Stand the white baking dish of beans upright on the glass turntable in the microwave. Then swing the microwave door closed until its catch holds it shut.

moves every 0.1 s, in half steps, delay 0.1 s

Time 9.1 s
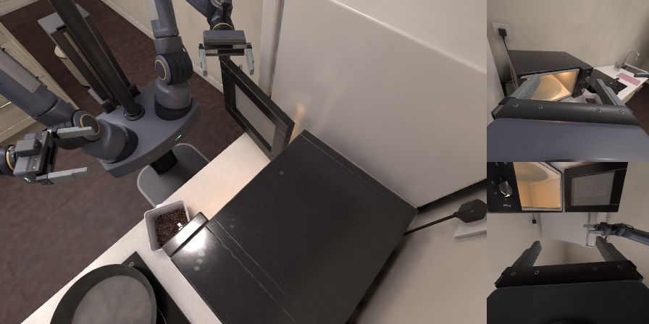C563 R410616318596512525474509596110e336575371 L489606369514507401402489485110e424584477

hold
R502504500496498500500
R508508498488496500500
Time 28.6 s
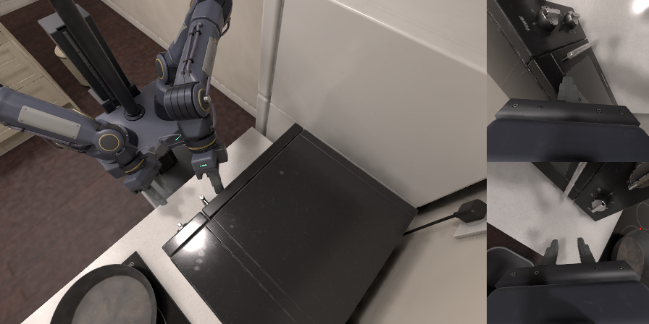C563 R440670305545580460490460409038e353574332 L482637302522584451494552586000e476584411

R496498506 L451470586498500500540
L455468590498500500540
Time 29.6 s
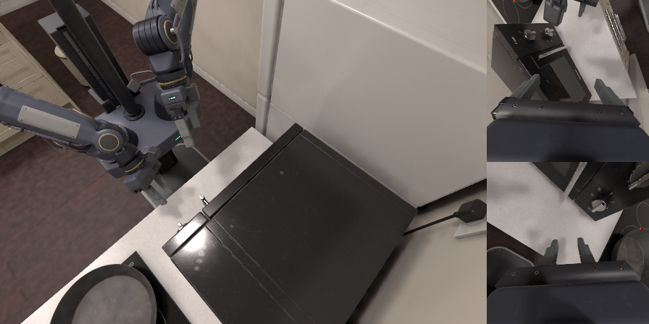C563 R440670306545580460490460409038e352574332 L466626334522584450495552585110e461575441

hold
hold
hold
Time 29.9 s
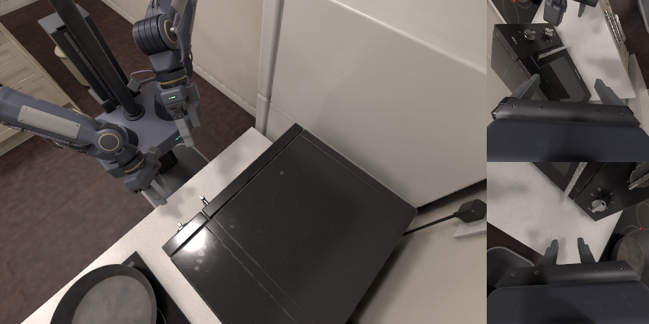C563 R440670306545580460490460409038e352574332 L466626334522584450495552585110e461575441

hold
hold
L500498504
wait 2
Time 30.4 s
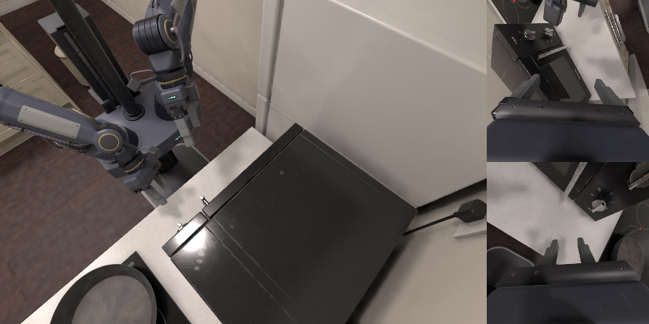C563 R440670306545580460490460409038e352574332 L467626334522584450495552585110e461575441

hold
hold
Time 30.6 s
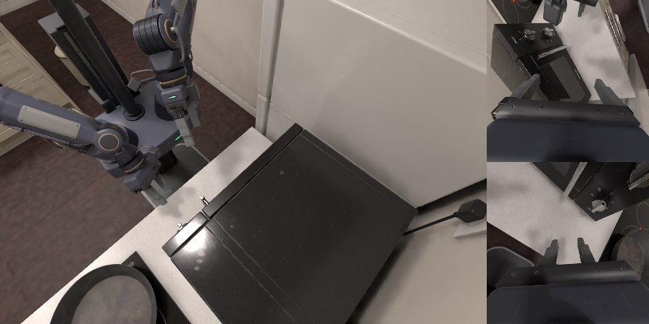C563 R440670306545580460490460409038e352574332 L467626334522584450495552585110e461575441

hold
hold
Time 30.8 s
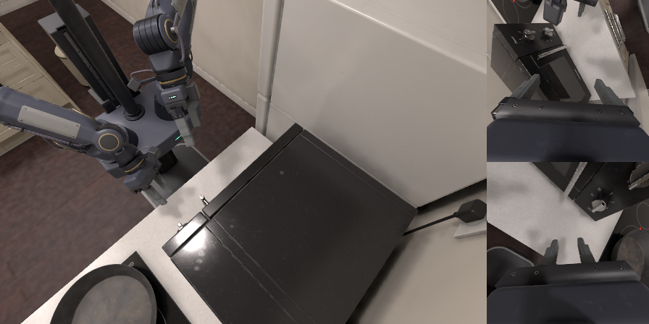C563 R440670306545580460490460409038e352574332 L467626334522584450495552585110e461575441

hold
hold
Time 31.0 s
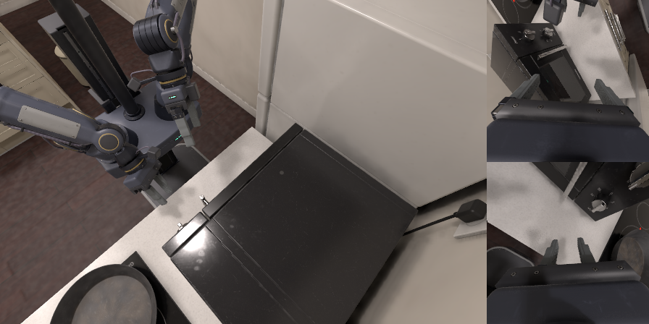C563 R440670306545580460490460409038e352574332 L467626334522584450495552585110e461575441

hold
hold
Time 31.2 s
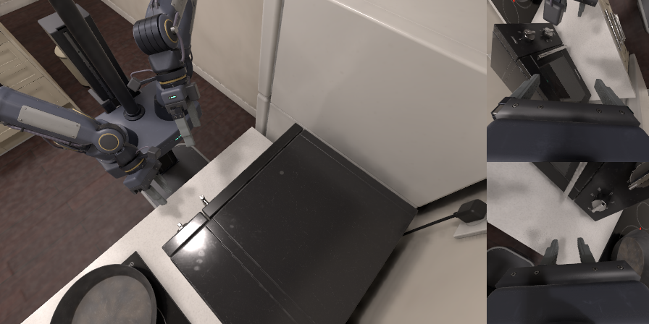C563 R440670306545580460490460409038e352574332 L467626334522584450495552585110e461575441

done
